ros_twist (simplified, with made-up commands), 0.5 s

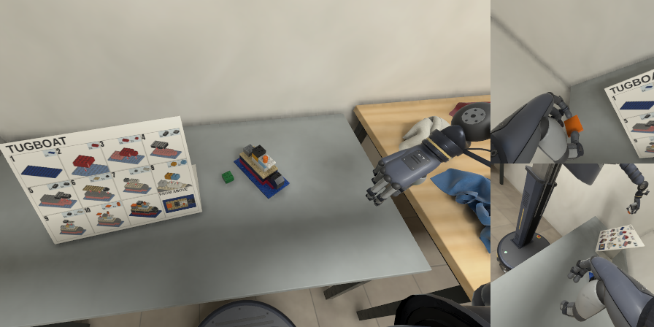R 354 -387 172, 0 0 -100, -20 98 0, 43, tips 15 18 125, 24 75 125, 6 76 126, -10 40 66, -21 39 59. L 462 584 314, 1 -2 -100, -92 -39 0, 16, tips 17 -25 108, 17 -66 108, 6 -45 63, -10 -43 56, -22 -41 51. Base. Camera 124 -10 666, 60 -8 -79, -13 -99 0

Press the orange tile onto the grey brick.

right_twist: {linear: {x: 0.000, y: 0.000, z: 0.000}, angular: {x: 0.00, y: 0.00, z: 0.00}}
right_gripper: {position: 0.043}
right_thumb: {thumb_x: 0.000, thumb_y: 0.000, thumb_z: 0.000}
right_index: {index_x: 0.000, index_y: 0.000, index_z: 0.000}
right_middle: {middle_x: 0.000, middle_y: 0.000, middle_z: 0.000}
right_ring: {ring_x: 0.000, ring_y: 0.000, ring_z: 0.000}
right_little: {little_x: 0.000, little_y: 0.000, little_z: 0.000}
left_twist: {linear: {x: 0.057, y: -0.226, z: 0.025}, angular: {x: -0.01, y: 0.00, z: -0.41}}
left_gripper: {position: 0.001}
left_thumb: {thumb_x: 0.000, thumb_y: 0.000, thumb_z: 0.000}
left_index: {index_x: 0.000, index_y: 0.000, index_z: 0.000}
left_middle: {middle_x: 0.000, middle_y: 0.000, middle_z: 0.000}
left_ring: {ring_x: 0.000, ring_y: 0.000, ring_z: 0.000}
left_little: {little_x: 0.000, little_y: 0.000, little_z: 0.000}
cmd_vel: {linear: {x: 0.000, y: 0.000}, angular: {z: 0.000}}
